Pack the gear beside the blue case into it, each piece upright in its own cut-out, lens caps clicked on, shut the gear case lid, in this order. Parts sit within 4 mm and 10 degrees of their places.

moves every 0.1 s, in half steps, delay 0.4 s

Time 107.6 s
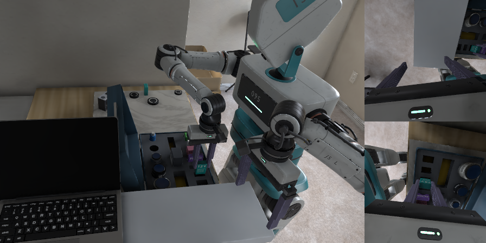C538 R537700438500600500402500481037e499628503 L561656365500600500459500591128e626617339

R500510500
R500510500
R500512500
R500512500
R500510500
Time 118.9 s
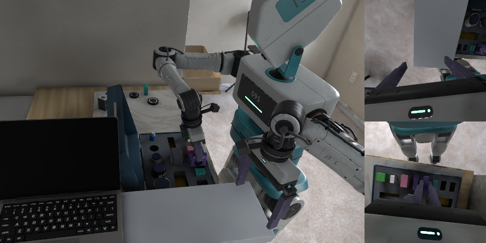C538 R536700448525597505519500402014e496637516 L561656365500600500459500591128e626617339

R500510500e500498500
R500510500
R500512500
R500512500
R500510500
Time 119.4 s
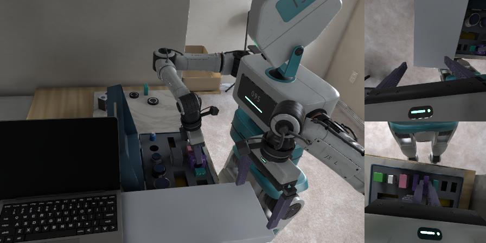C538 R536703448525597505519500402014e496637516 L561655365500600500459500591128e626617339

R500510500
R500510500
R500512500
R500512500
R500510500
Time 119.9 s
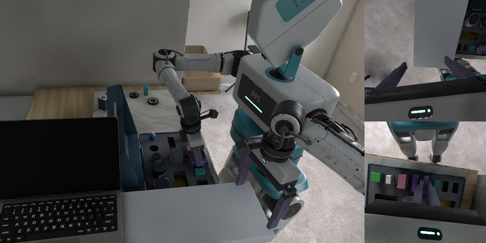C538 R536706448525597505519500402014e496639516 L561656365500600500459500591128e626617339

R500506500
hold
R500502500
hold
R500502500500500500510
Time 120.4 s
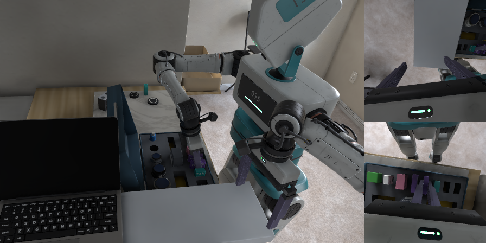C538 R536709448525597505519500402014e496640516 L561656365500600500459500591128e626617339

hold
hold
hold
hold
hold
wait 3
